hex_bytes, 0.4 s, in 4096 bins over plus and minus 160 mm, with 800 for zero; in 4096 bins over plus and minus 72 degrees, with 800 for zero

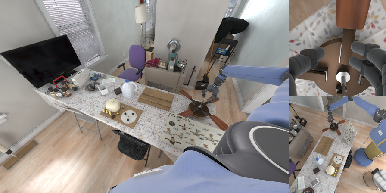R 679 797 738, 0 100 5, 49 4 -87, 44, tips 0 -34 177, 15 33 178, -15 33 178. Base. Head -23 46. Camera 1699, 0 72 69, 100 1 0

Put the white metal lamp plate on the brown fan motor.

58140C7088B890F77BCA38008697E68007AA7EC8007A97EC800800800800800
